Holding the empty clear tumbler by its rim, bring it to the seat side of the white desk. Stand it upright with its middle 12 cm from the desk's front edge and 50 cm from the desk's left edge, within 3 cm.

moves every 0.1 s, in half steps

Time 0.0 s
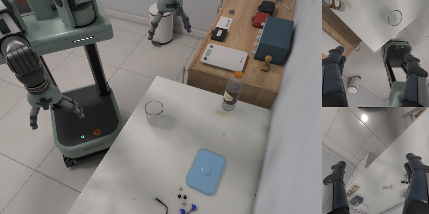C551 R413656362500600500593500536126t500425646i512574647m488574647e398600382 L505630442500600500407500464126t500575645i512426647m488426647e486579455

R498498501 L498498501t500499500i500501500m500501500
L497508493498498501500t500488500i500512500m500512500
L493526483497496503500t500488500i500512500m500512500
L489548468495494504500t500490500i500511500m500511500
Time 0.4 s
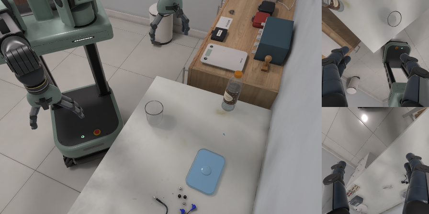C551 R413656362500600500593500536126t500425646i512574647m488574647e398600382 L504632440499600499407499463109t500564646i512437647m488437647e486580455

L487568456494490507500t500493500i500511500m500511500
L484584444490488508500t500494500i500511500m500511500
L482594438488486509500t500494500i500511500m500511500
L481602435488486509500t500494500i500511500m500511500
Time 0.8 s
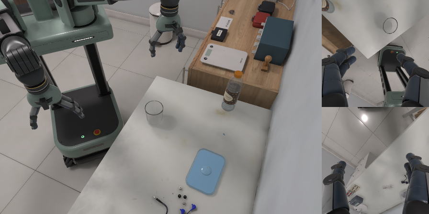C551 R413656362500600500593500536126t500425646i512574647m488574647e398600382 L502645432495600494410493457089t500556646i512450647m488450647e486590450

L481606435489486511500t500493500i500511500m500511500
L480608437489486511500t500492500i500511500m500511500
L481610441487484511500t500491500i500512500m500512500
L484614448487484510500t500491500i500512500m500512500
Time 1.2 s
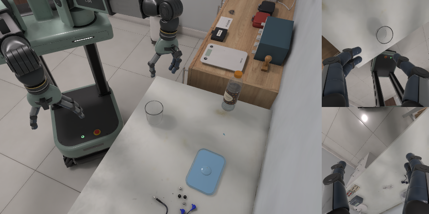C551 R413656362500600500593500536126t500425646i512574647m488574647e398600382 L499663422490599488414485451065t500547646i512464647m488464647e486605445

L486616454487484510500t500491500i500512500m500512500
L487614462488486509500t500491500i500511500m500511500
L490606469490486508500t500489499i500506499m500506499
L493592481492488507500t500488499i500504499m500504499
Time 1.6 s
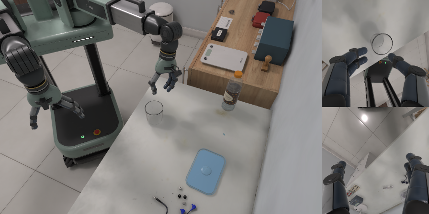C551 R413656362500600500593500536126t500425646i512574647m488574647e398600382 L497681415486597481419478445042t500534646i512475647m488475647e487621443

L496574489491490506500t500488500i500502500m500502500
L499550496t500495499i500506499m500506499
L499528498t500496500i500501500m500501500
Lt500493498i500505499m500505499
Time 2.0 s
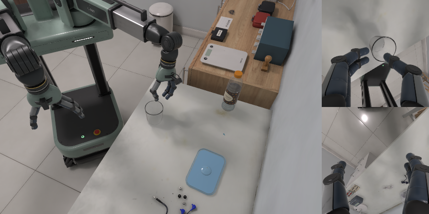C551 R413656362500600500593500536126t500425646i512574647m488574647e398600382 L497689414484596478422474443030t500526645i512479646m488479646e487630444

Lt500486496i500509497m500509497
L498498501t500500501i500498501m500498501
hold
hold
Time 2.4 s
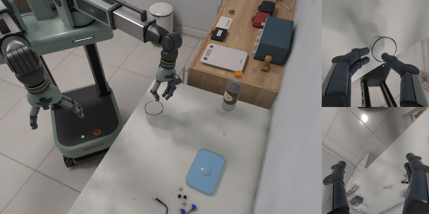C551 R413656362500600500593500536126t500425646i512574647m488574647e398600382 L497690414485596478422474443027t500523645i512479647m488479647e487630444

hold
Lt500501500i500499500m500499500
L497496499
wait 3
L498518501t500499500i500501500m500501500
L498538501t500493498i500506499m500506499
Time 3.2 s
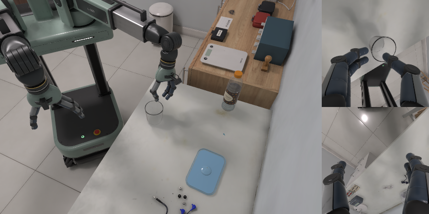C551 R413656362500600500593500536126t500425646i512574647m488574647e398600382 L497689414485596478422474443030t500524646i512477647m488477647e487630444

L496556501t500496500i500504500m500504500
L496562500t500491497i500507498m500507498
L496556500t500501500i500501500m500501500
L497544499t500502501i500499500m500499500
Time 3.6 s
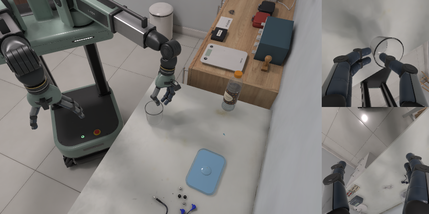C551 R413656362500600500593500536126t500425646i512574647m488574647e398600382 L496699414485596478422474443016t500517644i512483646m488483646e486638444

L498526501
Lt500501501
hold
hold
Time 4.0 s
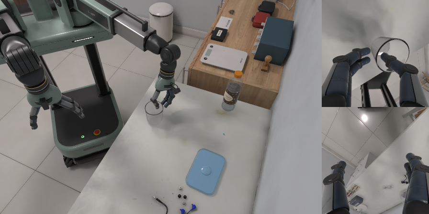C551 R413656362500600500593500536126t500425646i512574647m488574647e398600382 L496703414485596478422474443022t500520645i512481646m488481646e486641444

hold
Lt500495500i500504500m500504500
hold
Lt500495500i500504500m500504500
Lt500495500i500504500m500504500
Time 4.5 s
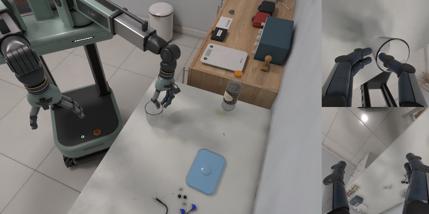C551 R413656362500600500593500536126t500425646i512574647m488574647e398600382 L496703414485596478422474443012t500515646i512485646m488485646e486641444

Lt500495500i500504500m500504500
Lt500495500i500504500m500504500
Lt500495500i500504500m500504500
Lt500495500i500504500m500504500
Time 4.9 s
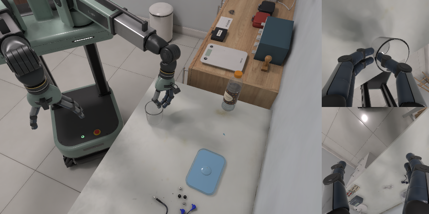C551 R413656362500600500593500536126t500425646i512574647m488574647e398600382 L496703414485596478422474443002t500509646i512490646m488490646e486641444

Lt500500499i500504500m500504500
Lt500502499i500504500m500504500
L500494500t500499499i500502500m500499500
L499482498t500488496i500505498m500505498
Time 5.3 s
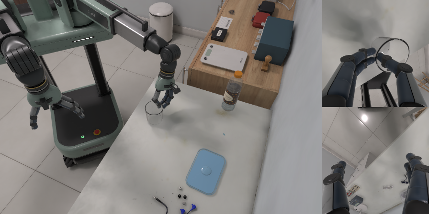C551 R413656362500600500593500536126t500425646i512574647m488574647e398600382 L496703414485596478422474443001t500510645i512493647m488492647e486641444

L497464499t500480491i500511494m500511494
L498446501t500479488i500514492m500515492
L498446501t500479488i500516491m500517491
L498458501t500478487i500517491m500517491
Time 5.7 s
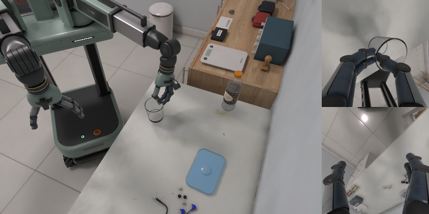C551 R413656362500600500593500536126t500425646i512574647m488574647e398600382 L496696414485596478422475443000t500507645i512493646m488493646e486636444

hold
L500490500501500502500m500517492
L500494500
hold
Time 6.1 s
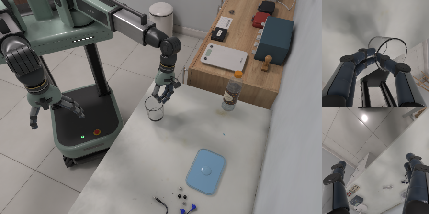C551 R413656362500600500593500536126t500425646i512574647m488574647e398600382 L496694414484596478422475443000t500507645i512493646m488493646e486634444

hold
L491492482
L484488463
L473486437498500501500
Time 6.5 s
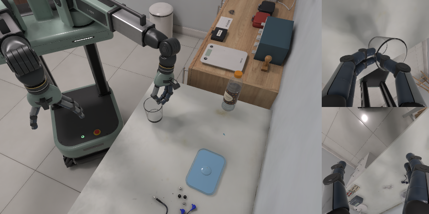C551 R413656362500600500593500536126t500425646i512574647m488574647e398600382 L495693411484596478422475443000t500507645i512493646m488493646e486633442

L468484418
L458486398
L453488385
L450492378
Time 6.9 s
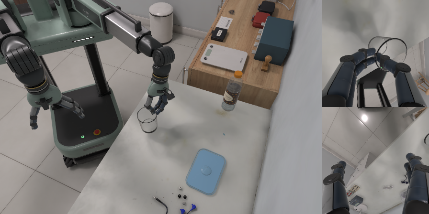C551 R413656362500600500593500536126t500425646i512574647m488574647e398600382 L488692395484596478422474443000t500507645i512493646m488493646e482632429

L448494374
L448496374
L447496375
L449502380
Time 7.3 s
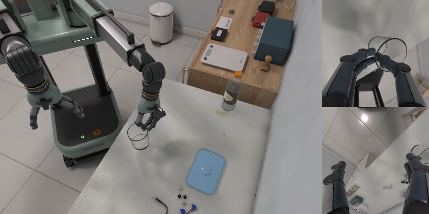C551 R413656362500600500593500536126t500425646i512574647m488574647e398600382 L480692375484596478422474443000t500507645i512493646m488493646e476632411

L452508390
L463526411
L473542436
L484550463
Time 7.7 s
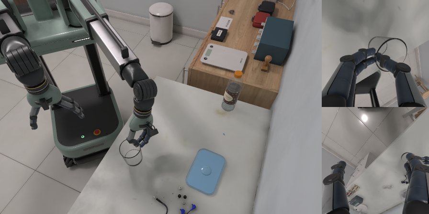C551 R413656362500600500593500536126t500425646i512574647m488574647e398600382 L474697361484596478422474443000t500507645i512493646m488493646e471635397

L491548482
L495536493
L497522499
L500510500
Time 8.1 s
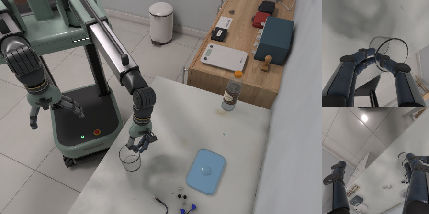C551 R413656362500600500593500536126t500425646i512574647m488574647e398600382 L474703360484596478422474443000t500506645i512493646m488493646e471641395

hold
L500502500
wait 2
L498504501t500489495i500509496m500509496
Lt500500501i500501500m500501500
Lt500502500i500498500m500498500
Lt500504499i500496500m500496500
Lt500507499i500493500m500493500
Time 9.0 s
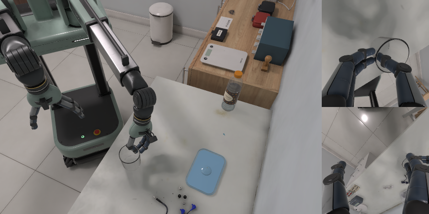C551 R413656362500600500593500536126t500425646i512574647m488574647e398600382 L474703360484596477422474443001t500510645i512491646m488491646e471642395

Lt500507500i500493501m500493501
Li500496501m500496501
hold
L500490500t500512500i500488500m500488500
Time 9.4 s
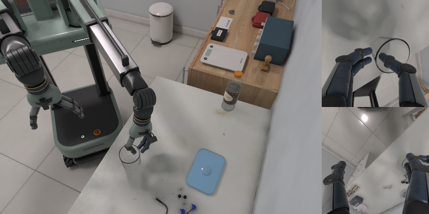C551 R413656362500600500593500536126t500425646i512574647m488574647e398600382 L474704360484596478422474443014t500516645i512485647m488485647e471642395

L500476500t500523500i500477500m500477500
L500454500i500479500
L500434500t500512500
L497414503
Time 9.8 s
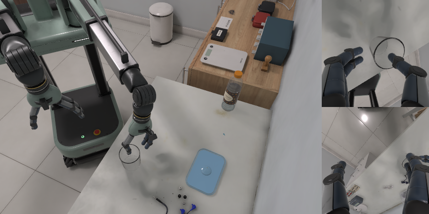C551 R413656362500600500593500536126t500425646i512574647m488574647e398600382 L474698359484596478422474443057t500538645i512464647m488464647e471638395

L495398510
L488392524
L478396543
L472412554
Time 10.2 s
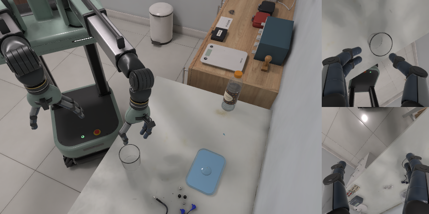C551 R413656362500600500593500536126t500425646i512574647m488574647e398600382 L472682362484596477422474443059t500539645i512462647m488462647e469624398

L471434557
L478456547
L486476529
hold
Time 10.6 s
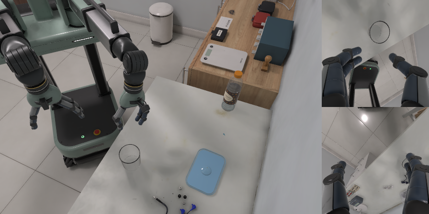C551 R413656362500600500593500536126t500425646i512574647m488574647e398600382 L469674370484596477422474443059t500539645i512462647m488462647e465617406

hold
hold
hold
hold
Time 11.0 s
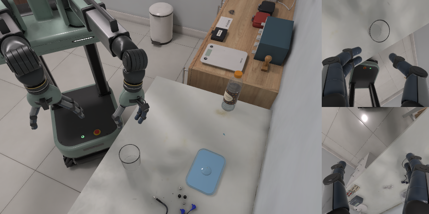C551 R413656362500600500593500536126t500425646i512574647m488574647e398600382 L468673371484596477422474443059t500539645i512462647m488462647e465617406

hold
hold
hold
hold
